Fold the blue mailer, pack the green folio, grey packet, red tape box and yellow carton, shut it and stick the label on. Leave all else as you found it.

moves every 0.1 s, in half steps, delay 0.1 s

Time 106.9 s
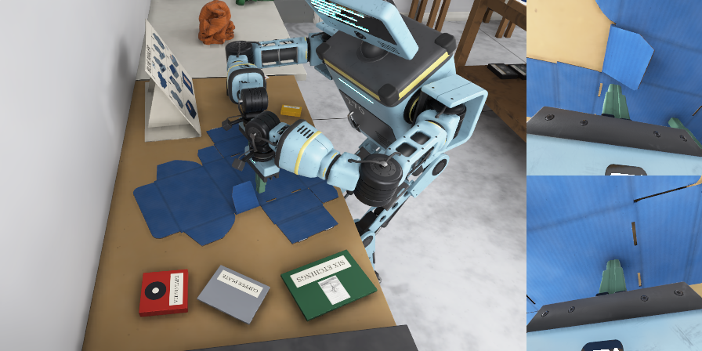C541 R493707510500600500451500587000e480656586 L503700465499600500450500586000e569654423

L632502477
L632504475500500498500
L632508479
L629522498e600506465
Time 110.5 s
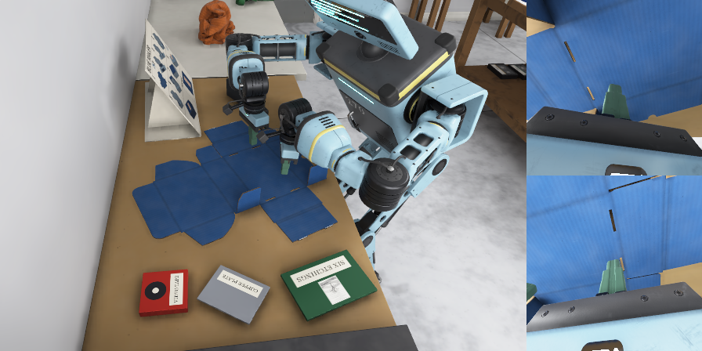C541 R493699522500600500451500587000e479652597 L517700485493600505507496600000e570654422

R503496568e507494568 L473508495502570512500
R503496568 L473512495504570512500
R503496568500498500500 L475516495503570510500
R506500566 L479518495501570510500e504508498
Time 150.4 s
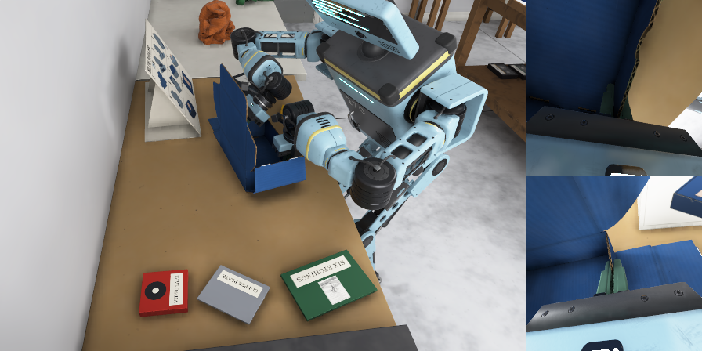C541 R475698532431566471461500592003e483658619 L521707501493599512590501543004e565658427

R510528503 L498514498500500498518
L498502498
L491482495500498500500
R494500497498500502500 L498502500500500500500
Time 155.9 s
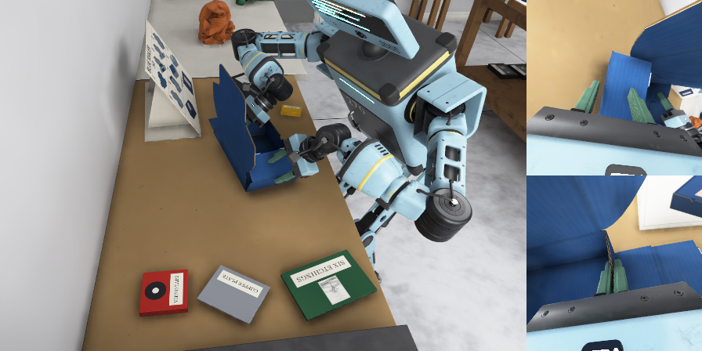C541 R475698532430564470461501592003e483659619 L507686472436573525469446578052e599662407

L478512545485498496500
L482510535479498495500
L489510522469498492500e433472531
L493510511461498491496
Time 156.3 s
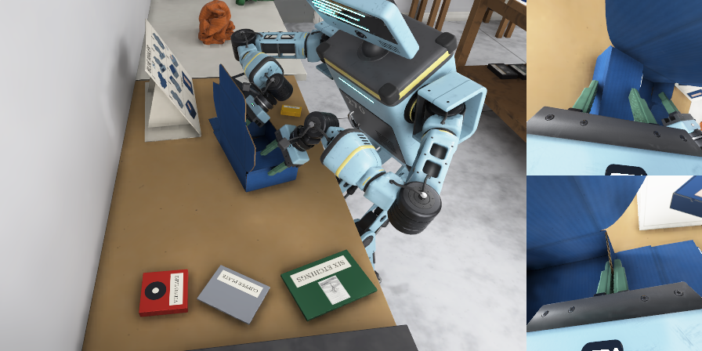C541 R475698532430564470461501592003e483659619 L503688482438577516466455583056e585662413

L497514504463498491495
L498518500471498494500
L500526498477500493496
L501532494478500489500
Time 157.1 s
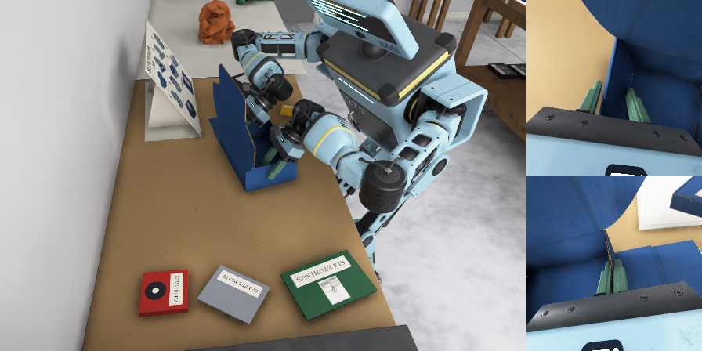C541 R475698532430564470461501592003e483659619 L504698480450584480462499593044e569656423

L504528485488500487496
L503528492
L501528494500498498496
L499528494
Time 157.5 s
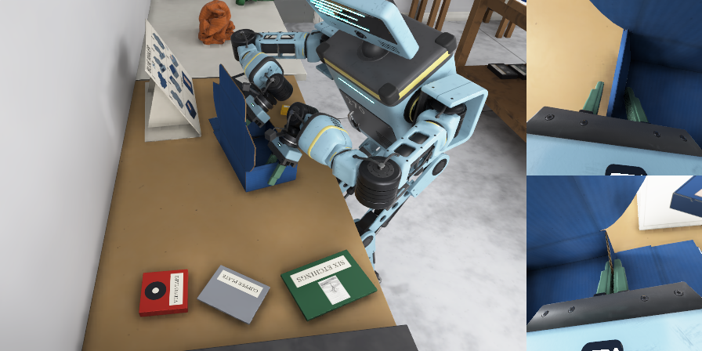C541 R475698532430564470461501592003e483659619 L505702478457586473463510592037e567656425

L499534494498500498496
L499540494
L499538494498500502496
hold
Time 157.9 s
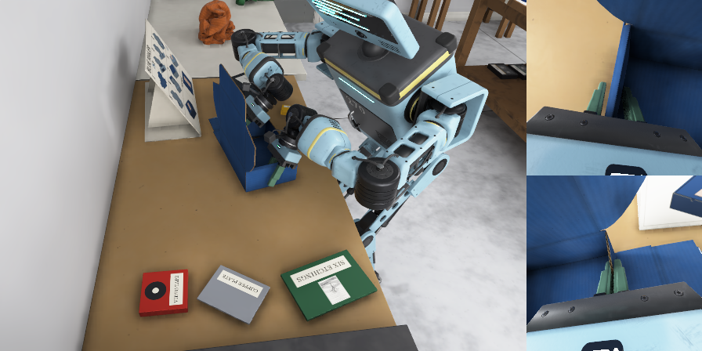C541 R475698532430564470461501592003e483659619 L505704478459587473463511592030e567657425

L499532492498500502496
hold
L499532490494498503496
hold
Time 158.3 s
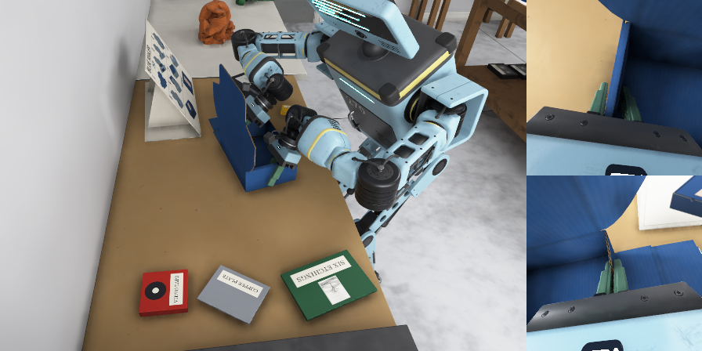C541 R475698532430564470461501592003e483659619 L505704479459587475463509593024e567657425

L498532488495498505496
hold
L498532488495498505505
L498534488
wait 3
L498522488494500503507
L498512488494500503490
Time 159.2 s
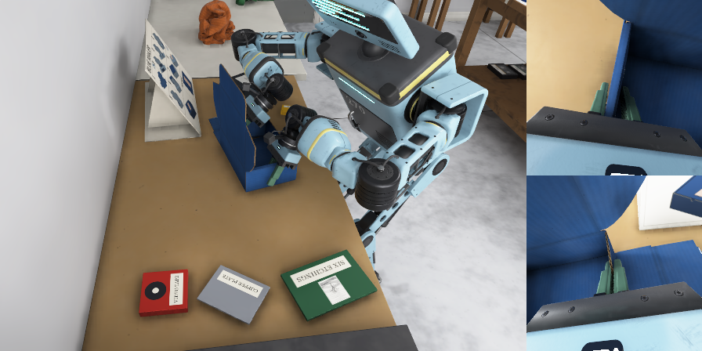C541 R475698532430564470461501592003e483659619 L505704479459588475463509592023e567657425

L498504488
L497500490495500505500
L495502495492500503492
L496502497494500503493
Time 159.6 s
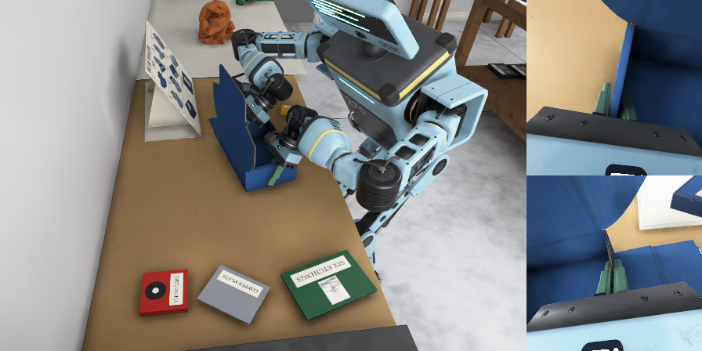C541 R475698532430565470461501592003e483659619 L505704478459588475463509592014e568657425

L496504497492500503493
L498504496492498503494
L498504496492498503494
hold
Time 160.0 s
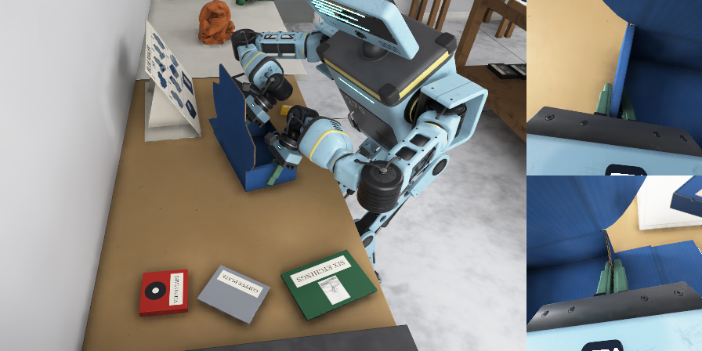C541 R475698532430565470461501592003e483659619 L505704478458588477463507593012e568657424

hold
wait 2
L495512495488498502506
L495520495
L497528494e489500509
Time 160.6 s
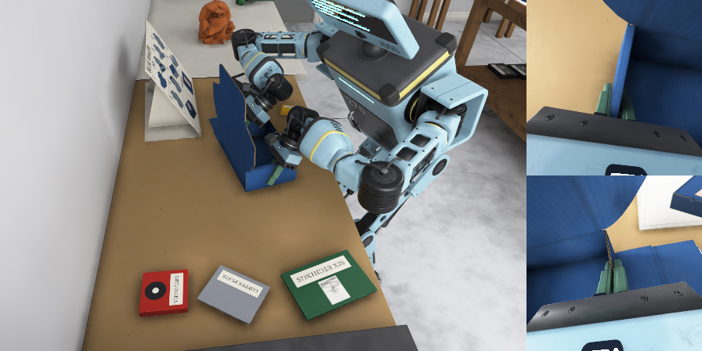C541 R475698532430565470461501592003e483659619 L505704478458588477463506593012e569658424

L497536494490498501490e491506509
L498540496
hold
L497540494488498500495
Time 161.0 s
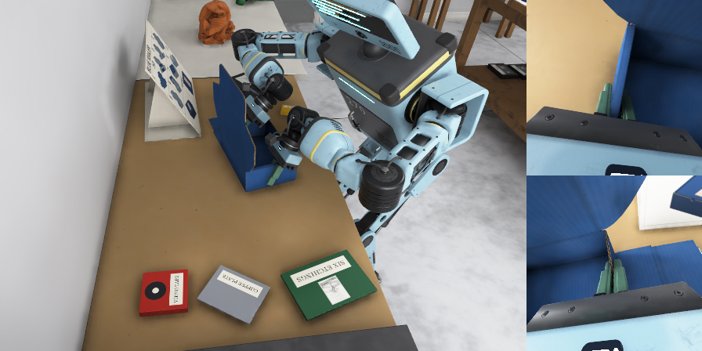C541 R475698532430565470461501592003e483659619 L505704478457587478463506593011e569657424

L497540494488498500511
hold
hold
hold
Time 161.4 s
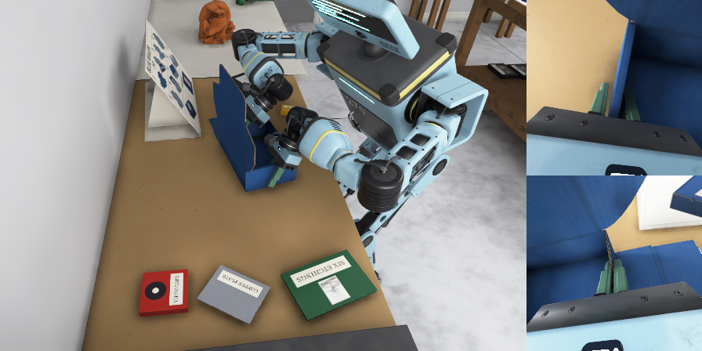C541 R475698532430565470461501592003e483659619 L505705478459588476463508593022e568657424

R496502499500500500519 L494526497493498505494
R494490497 L494522499
R496476497500500502500 L494520499
R504466498502500500500
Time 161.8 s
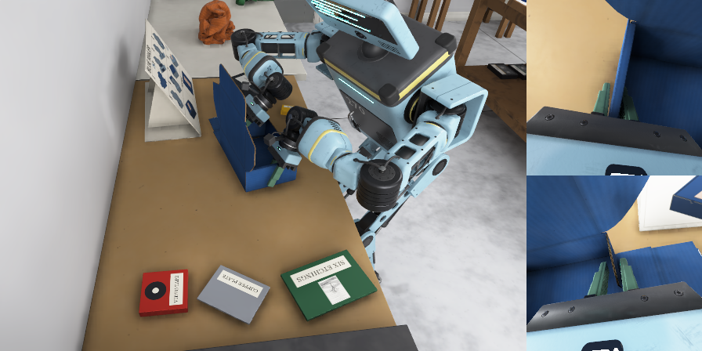C541 R475696531430565470461501592022e483659619 L505705478459588475464509593017e568657424

R508456499508502485500e493458489
R505448509516504468500e495446493
R498456545517502458500e511454541
R489478586516500454496 L496520499
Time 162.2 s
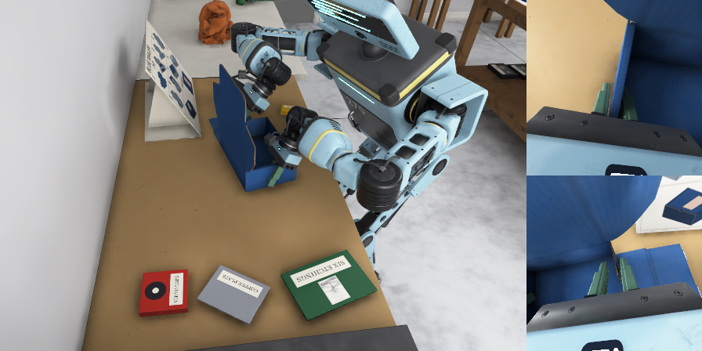C541 R477686533440577476462500593022e482651617 L505705478459588475464509593017e568657424

R476500608514498454500
R466518611514498454496
R459534608514498454500
R457542604514498454496
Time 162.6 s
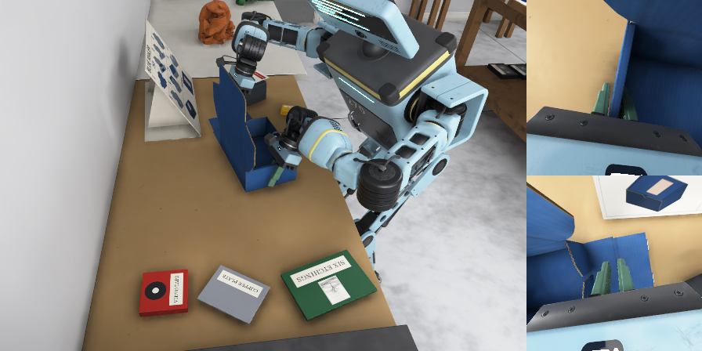C541 R471687556470594484462503592014e491648638 L505705478458587475464509593017e568657424

R457546602514500454500
R460544596515500458497
R475528560509498475500
R490512519503498492497
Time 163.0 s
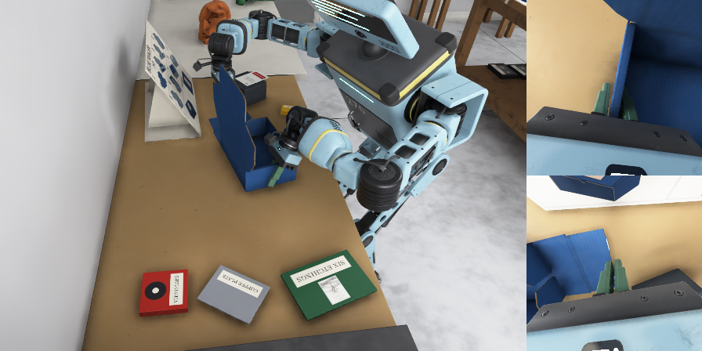C541 R463696576501600493463507592004e498650648 L505705478458587475464509593017e568657424

R498502500502500500500
hold
R498506498 L496520499
R499534494508502503500e490500487
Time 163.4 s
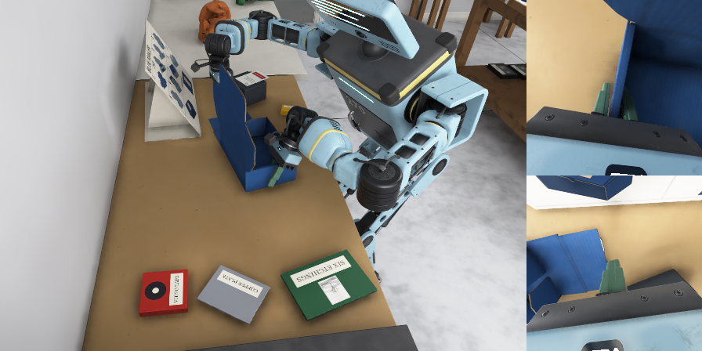C541 R463696577502600493462507592000e498650648 L505705478458587475464509593017e568657424

R501562490515502504500
R502560486
R502544488504500501500
R504522483
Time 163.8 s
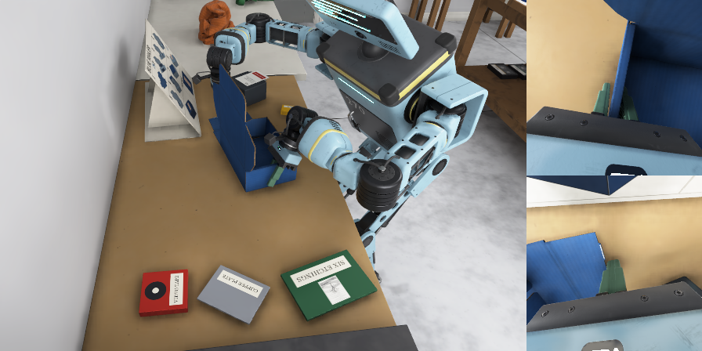C541 R464706575500600500463500593000e496652645 L505705478458587475464509593017e568657424

R506506481
R506498483
R504488487
R506472483
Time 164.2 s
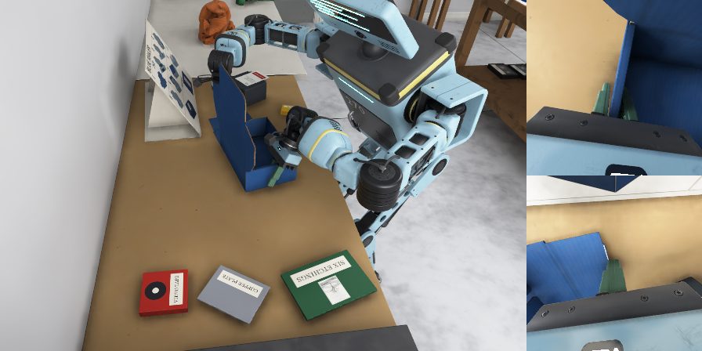C541 R464707574499600502464498593000e494653643 L505705478458587475464509593017e568657424

R507458479
R512448468
R515444458
R521452445
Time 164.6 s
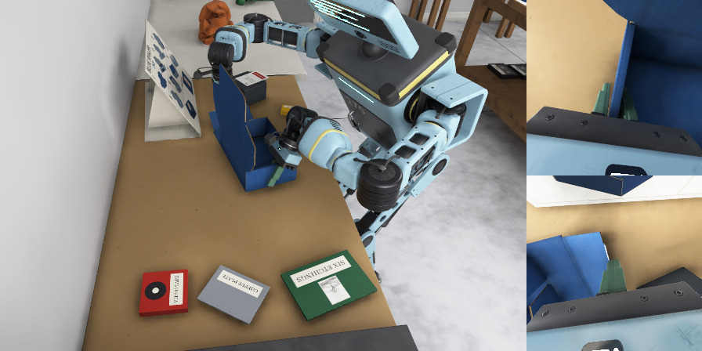C541 R465697571499600502463498593000e493651641 L505704478458587475464510593017e568657424

R526464432496500499500e477484459
R530490423492500499500
R530516420488500498500
R525540430486498498500
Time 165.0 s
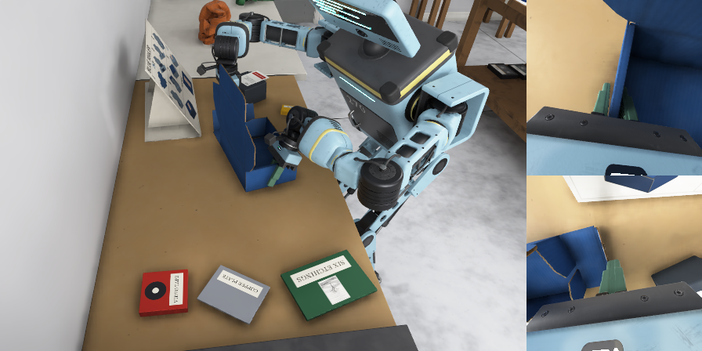C541 R471689557499600499463501593000e488647633 L505704478458587475464509593017e568656424

R518538449484500500500
R503536494476500499500
R486540534467502498500
R477546553466502498500
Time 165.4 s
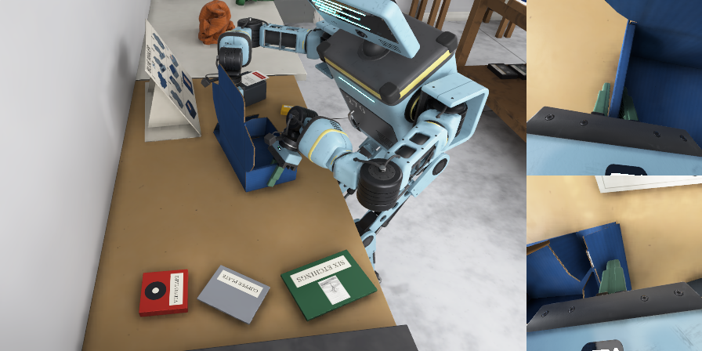C541 R473698551500599485463514592000e488652632 L505705478458587475464510593017e568656425

R478548549469502498500
R489538522484502500500
R501524494497502504500
R507512477
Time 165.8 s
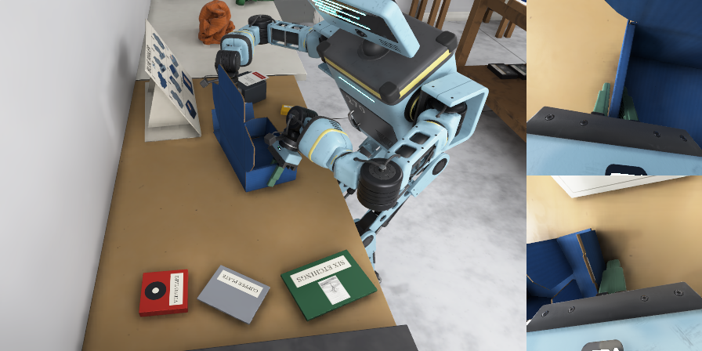C541 R470706558499595468465529589000e498654648 L505704478458587475464509593016e568656424

R507504477
R506506481
hold
hold
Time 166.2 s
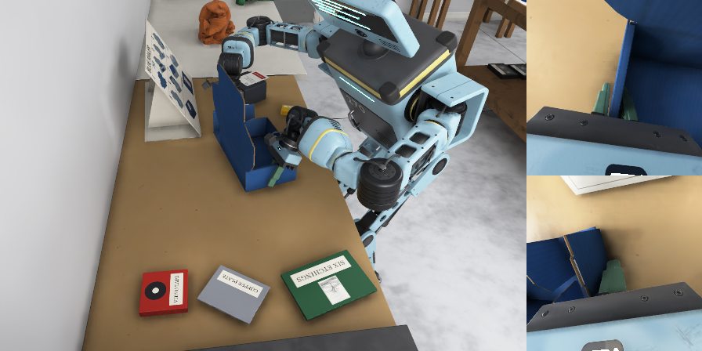C541 R471707556497595470465527590000e497655646 L505704478458587475464510593016e568656424

R502494488496500499500
R502484486494500497500
R504470483490500497500
R508464481488500500500
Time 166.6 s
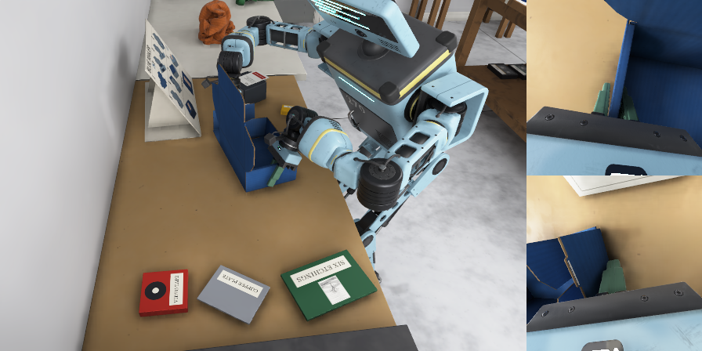C541 R471704556498595468465529589000e497655646 L505704478458587475464510593016e568656424

R509462475484502502500
R510462470483502506514
R512466468481504509500
R514470466479506509536
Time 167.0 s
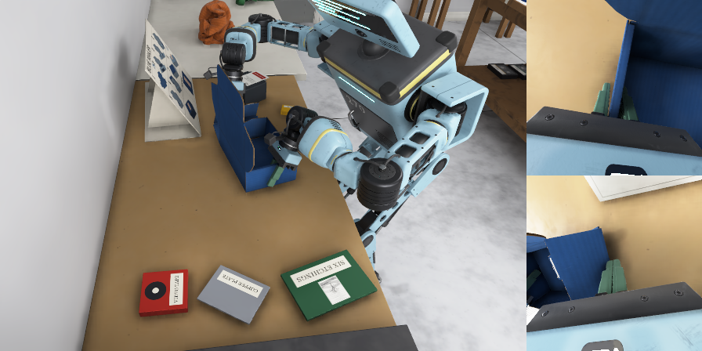C541 R472695553493591459466536587007e498653648 L505704478458587474464510593016e568656424

R514484468477508509500
R513496472475510509525
R509506477475510509500
R508508481479510509500
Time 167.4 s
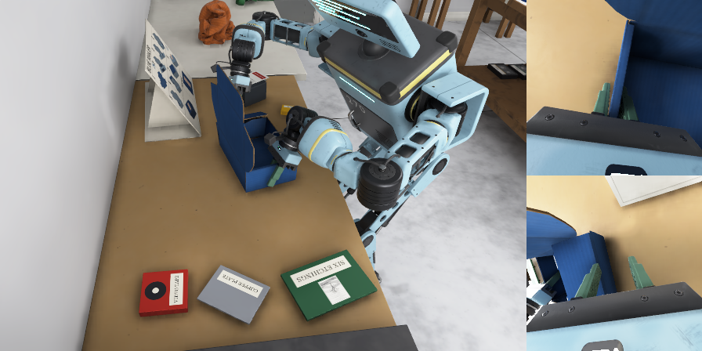C541 R475690547482581444468549581052e501652652 L505705478458587474463510593016e568656424

R505510489489506505500
R501510494
hold
hold
R501496490502500502500
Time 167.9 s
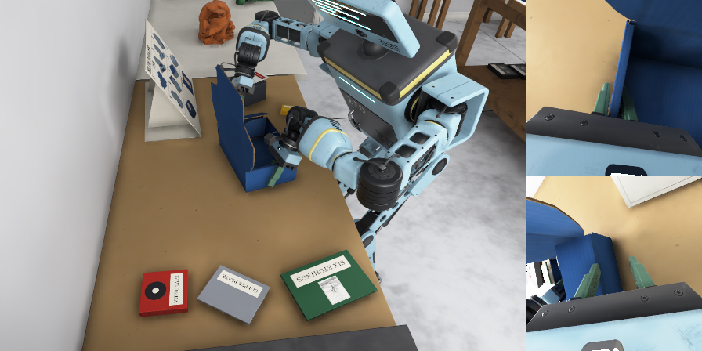C541 R476690545477575438469555578052e504653655 L505705478459587474463510593016e568656425

R503484477501502506500e482496482
R510482464499502508500
R514490456499504508500
R516498454503504506500
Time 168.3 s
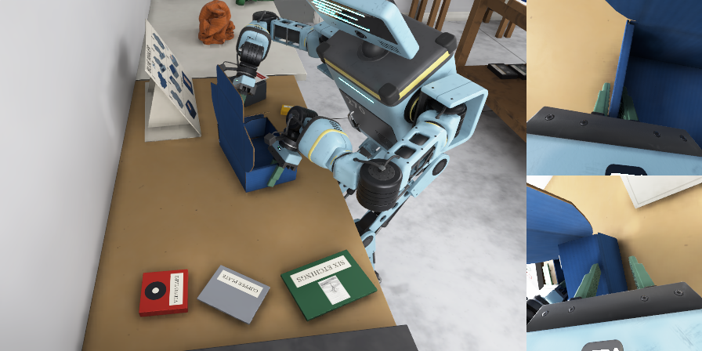C541 R477687541474574438468555578052e501652652 L505705478459587474463510593016e568657424

R516504454507502505504
R517508458513500506500
R514512464520500512500
R507510477529502518500
